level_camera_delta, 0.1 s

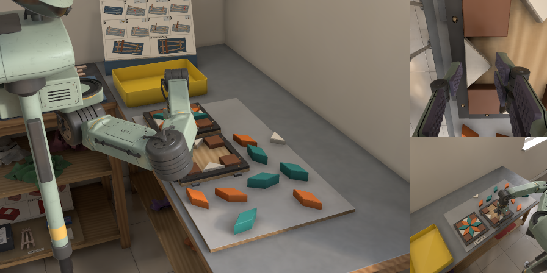R -90 820 1357, 0 100 0, 93 -1 36, 43. Base. Camera 886, -1 49 87, 100 1 0

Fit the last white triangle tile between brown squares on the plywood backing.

R521481509500500500508 B500500500
